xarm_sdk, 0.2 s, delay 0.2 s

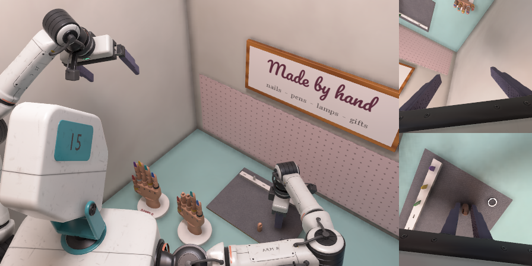R 394 -493 831, 0 0 -100, -97 25 0, 28. L 496 15 1379, 56 -10 -82, -5 99 -15, 128. Base. Camera -338 -342 1930, 73 11 -68, 9 -99 -6
right.set_servo_cartesian([393.5, -493.3, 831.5, 179.9, -0.1, -104.5])
right.set_gripper_position(183)
left.set_servo_cartesian([495.6, 14.7, 1379.2, -169.8, 33.4, -171.6])
left.set_gripper_position(850)
base.move(0.0, 0.0, 0.0)

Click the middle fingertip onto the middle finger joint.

right.set_servo_cartesian([393.8, -493.2, 830.9, 180.0, -0.1, -104.4])
right.set_gripper_position(0)
left.set_servo_cartesian([495.8, 15.0, 1379.4, -169.8, 33.5, -171.6])
base.move(-0.2, 0.1, 0.0)
